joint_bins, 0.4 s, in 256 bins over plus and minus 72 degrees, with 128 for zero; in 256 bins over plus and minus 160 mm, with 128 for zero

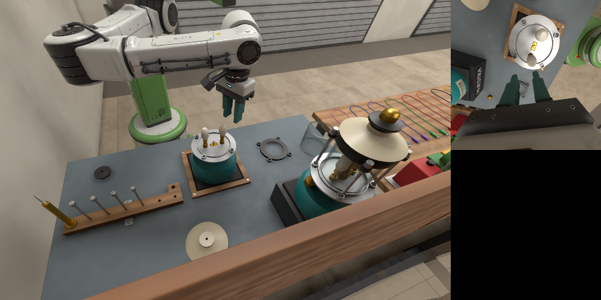R joints 50 92 -83 113 -86 96 139, 719 44 247, 0 -1 -100, -97 -26 0, 29. Torso joints 441. Base. Camera 1107 -257 637, -54 39 -75, 55 83 4

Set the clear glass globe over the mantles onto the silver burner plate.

99 127 123 105 124 125 134 72 127 128 128 128
